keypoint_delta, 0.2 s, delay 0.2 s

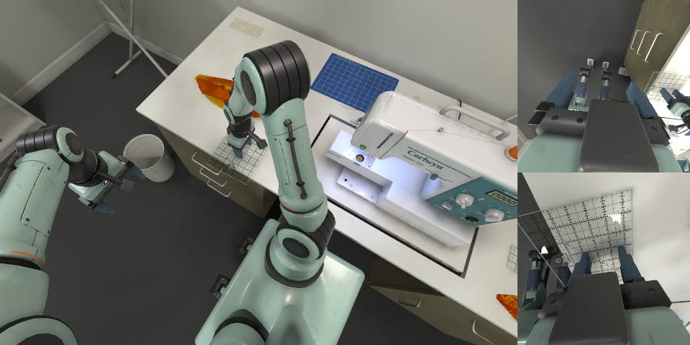R -56 766 404, 0 100 0, 49 0 87, 52. L -333 566 179, 0 100 0, 53 0 85, 94. Camera 781, 0 93 37, 100 0 0

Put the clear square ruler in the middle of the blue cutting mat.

R491502493495500498507500501 L500500500
